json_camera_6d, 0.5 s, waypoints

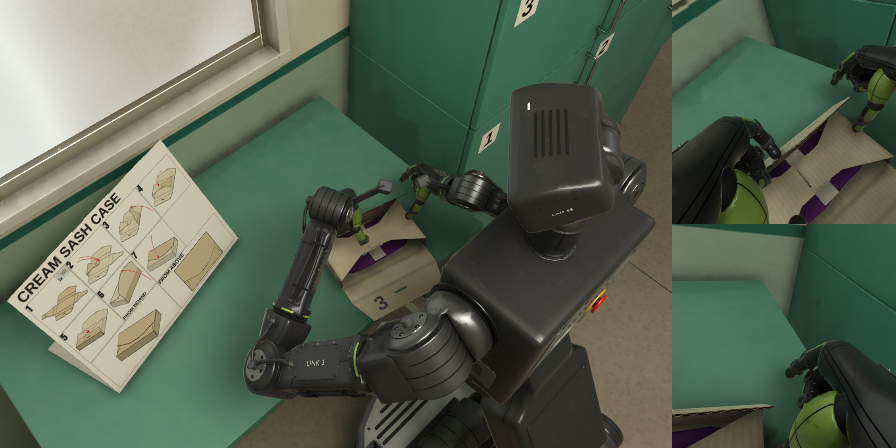R 164 -66 1453, -46 46 76, -8 -87 49, 58, tips 15 -4 125, 15 96 126, 6 44 75, -10 40 66, -21 39 59. L 54 5 1311, 37 58 73, 22 70 -68, 40, tips 15 -10 115, 15 -85 116, 6 -44 74, -9 -40 66, -21 -39 59. Base. Camera 2028, 0 -56 -83
{"right": {"position": [0.164, -0.066, 1.453], "rotation": [-0.884, -0.168, -0.437, -0.076, -0.870, 0.488], "gripper": 0.058, "thumb": [0.015, -0.004, 0.125], "index": [0.015, 0.096, 0.126], "middle": [0.006, 0.044, 0.075], "ring": [-0.010, 0.040, 0.066], "little": [-0.021, 0.039, 0.059]}, "left": {"position": [0.054, 0.005, 1.311], "rotation": [0.903, -0.408, -0.134, 0.218, 0.705, -0.675], "gripper": 0.040, "thumb": [0.015, -0.010, 0.115], "index": [0.015, -0.085, 0.116], "middle": [0.006, -0.044, 0.074], "ring": [-0.009, -0.040, 0.066], "little": [-0.021, -0.039, 0.059]}, "base": [0.000, 0.000, 0.000]}

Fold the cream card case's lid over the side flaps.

{"right": {"position": [0.165, -0.066, 1.457], "rotation": [-0.884, -0.146, -0.444, -0.092, -0.877, 0.471], "gripper": 0.041, "thumb": [0.012, 0.006, 0.125], "index": [0.015, 0.095, 0.126], "middle": [0.006, 0.043, 0.074], "ring": [-0.010, 0.040, 0.066], "little": [-0.021, 0.039, 0.059]}, "left": {"position": [0.067, 0.035, 1.311], "rotation": [0.904, -0.397, -0.157, 0.201, 0.720, -0.664], "gripper": 0.039, "thumb": [0.014, -0.009, 0.116], "index": [0.015, -0.083, 0.116], "middle": [0.006, -0.043, 0.074], "ring": [-0.010, -0.041, 0.065], "little": [-0.021, -0.039, 0.059]}, "base": [0.000, 0.000, 0.000]}
